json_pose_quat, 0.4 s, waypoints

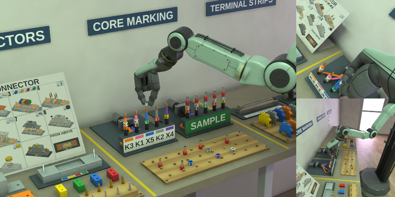R 735 236 169, -1 5 -100, 98 17 -1, 0, tips 19 43 148, 21 71 150, 9 54 76, -13 51 67. Base. Camera -477 1261 804, 71 -60 -37, -65 -76 -3
{"arm": {"position": [0.735, 0.236, 0.169], "rotation": [0.020, -0.643, -0.766, -0.013], "gripper": 0.000, "thumb": [0.019, 0.043, 0.148], "index": [0.021, 0.071, 0.150], "middle": [0.009, 0.054, 0.076], "ring": [-0.013, 0.051, 0.067]}, "base": [0.000, 0.000, 0.000]}

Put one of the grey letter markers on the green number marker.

{"arm": {"position": [0.743, 0.234, 0.165], "rotation": [0.016, -0.643, -0.765, -0.016], "thumb": [0.021, 0.057, 0.143], "index": [0.024, 0.057, 0.145], "middle": [0.008, 0.053, 0.077]}, "base": [0.000, 0.000, -0.001]}
